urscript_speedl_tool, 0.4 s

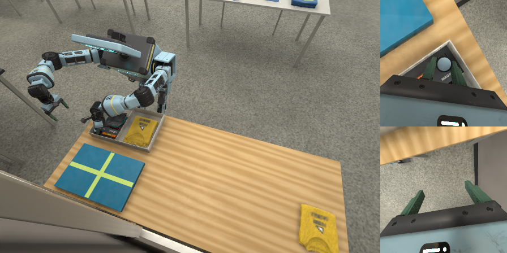R -874 987 749, 6 100 -3, -32 -1 -95, 99. L -660 1089 675, -37 91 -18, -44 0 90, 35. Base. Camera 1136, -2 84 54, 100 2 0

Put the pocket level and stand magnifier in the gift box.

speedl(in_tool([0.000, 0.000, 0.000, 0.00, 0.00, 0.00]), a=5) # right
rq_move(24) # right
speedl(in_tool([-0.007, 0.001, 0.011, 0.00, 0.00, 0.00]), a=5) # left
rq_move(188) # left
set_base([0.000, 0.000, 0.000])
